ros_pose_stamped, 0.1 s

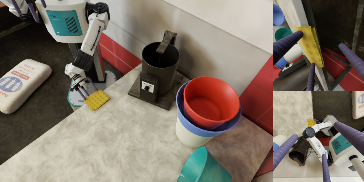R 434 7 725, 0 0 -100, 0 -100 0, 116. L 388 114 -12, 59 60 -54, -38 -38 -84, 115. Camera 1235 489 1221, -58 -1 -81, -1 100 0
right_pose: {position: {x: 0.4336, y: 0.0066, z: 0.7251}, orientation: {x: 1.000, y: 0.001, z: -0.001, w: 0.000}}
right_gripper: {position: 0.1160}
left_pose: {position: {x: 0.3876, y: 0.1139, z: -0.0115}, orientation: {x: -0.811, y: 0.334, z: -0.183, w: 0.445}}
left_gripper: {position: 0.1152}

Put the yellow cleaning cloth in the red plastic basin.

right_pose: {position: {x: 0.4333, y: 0.0065, z: 0.7252}, orientation: {x: 1.000, y: 0.001, z: -0.001, w: 0.000}}
left_pose: {position: {x: 0.4023, y: 0.1278, z: -0.0173}, orientation: {x: -0.811, y: 0.335, z: -0.184, w: 0.443}}
